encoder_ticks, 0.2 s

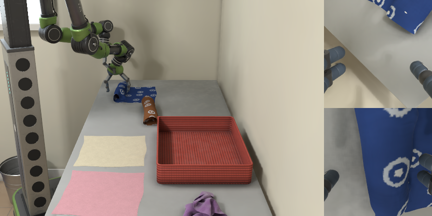R joints -34 10 70 30 -97 62, 399 45 840, 8 -5 -100, 87 -48 10, 100, tips 0 -59 145, 12 58 147, -12 58 147. L joints 12 -5 101 11 -110 -14, 469 236 925, 47 -24 -85, -88 -7 -47, 82, tips 0 50 146, 12 -49 147, -12 -49 147. Torso joints 786. Base. Camera -360 -2001 1587, 42 83 -37, 89 -45 0
1663,2162,2847,2394,948,2748,100,0,-59,145,12,58,147,-12,58,147,2184,1996,3192,2174,794,1890,82,0,50,146,12,-49,147,-12,-49,147,786,0,0,2048

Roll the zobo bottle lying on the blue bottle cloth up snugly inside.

1613,2112,2957,2342,950,2813,100,0,-59,145,12,57,147,-12,58,147,2184,1996,3192,2174,794,1890,82,0,50,146,12,-49,147,-12,-49,147,786,0,0,2048
